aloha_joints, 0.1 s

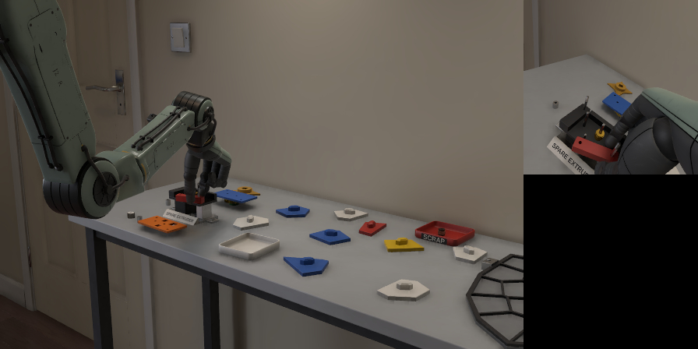R joints -16 12 97 12 -72 6, 620 236 66, -7 26 -96, 97 26 0, 11, tips 20 34 148, 20 78 151, 8 52 89, -13 49 80. Torso joints 678. Camera -401 -961 499, 70 68 -24, 69 -72 -1
[-0.278, 0.217, 1.693, 0.218, -1.249, 0.113, 0.10, 0.020, 0.034, 0.148, 0.020, 0.078, 0.151, 0.008, 0.052, 0.089, -0.013, 0.049, 0.080, 0.678]

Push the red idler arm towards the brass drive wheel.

[-0.278, 0.216, 1.691, 0.217, -1.244, 0.113, 0.10, 0.020, 0.034, 0.148, 0.021, 0.076, 0.150, 0.008, 0.052, 0.089, -0.013, 0.049, 0.079, 0.678]
